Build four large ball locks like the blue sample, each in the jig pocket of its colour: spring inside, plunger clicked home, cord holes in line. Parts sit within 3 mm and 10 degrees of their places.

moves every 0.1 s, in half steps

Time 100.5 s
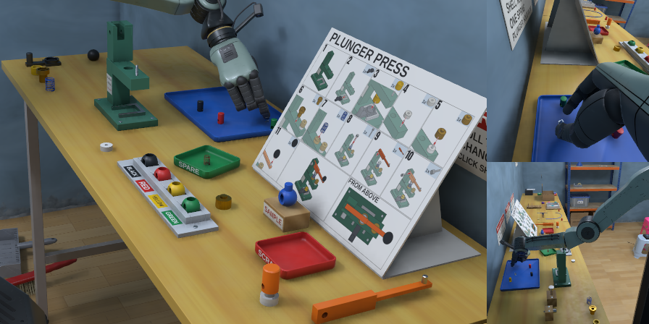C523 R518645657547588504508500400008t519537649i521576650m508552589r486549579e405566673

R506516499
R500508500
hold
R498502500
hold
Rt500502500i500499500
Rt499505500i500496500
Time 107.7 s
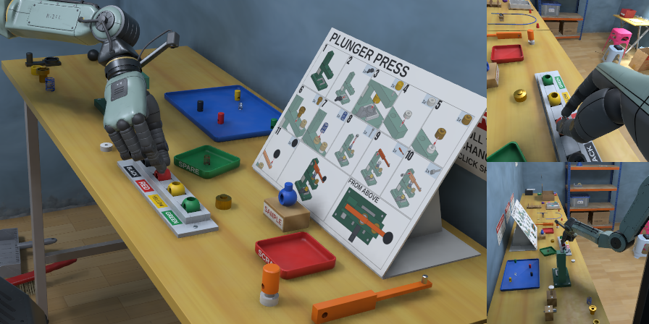C523 R470640571546588491482500402000t520543649i521570650m509553582r486550573e369587646

Rt500499500i500501500
Rt500498500i500501500
Rt500497500i499502500
Rt500495500i499504500m500500502r500500501
Rr500499504
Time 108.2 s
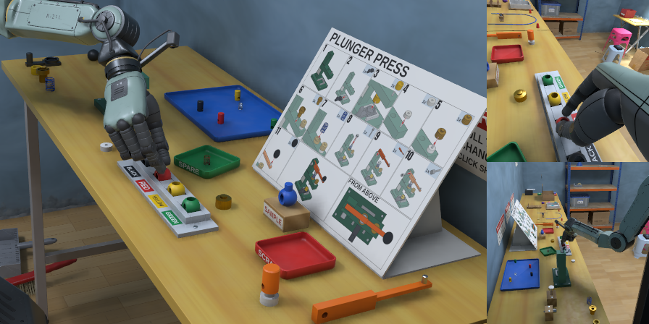C523 R470640571546588491482500402004t520540648i521572650m509553582r486550573e369587646

Ri500503500m499500503r500499505
Rm499500503r500499504
R500492500i500501500r500499503
R500480502500500498500m500500503
R499462508498498488500t499500500r500500501
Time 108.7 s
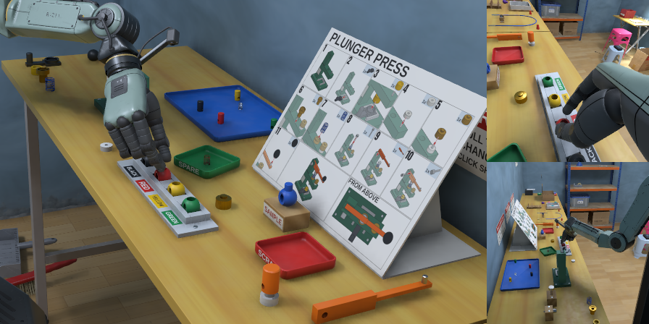C523 R470638571546588491481500402008t520537648i521575650m508553587r487548579e369587646

R498444514497498478500m500500502
R497430525494498471500m500500502
R501420532493496467500
R505420546495496468500
R509424559496496470500
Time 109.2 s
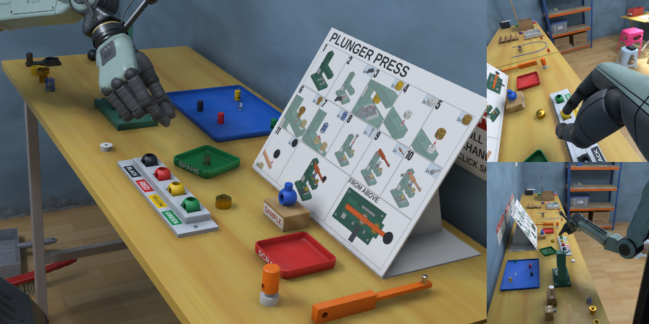C523 R471618579568573489484500401008t519537648i521575650m508553590r487548580e357591652

R515438575497494478500
R521454588498494488500
R528468595499498494500
R530480599
R533490600
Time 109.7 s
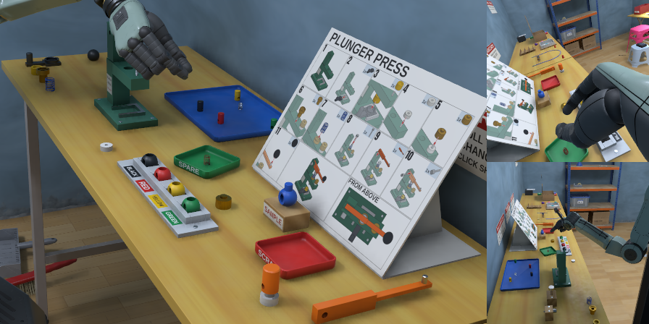C523 R477605603576565489486500401008t519537648i521575650m508553590r487548580e354592658

R533496602
R533502602
R531508603
R531516601500496502500
R528520599500494502500
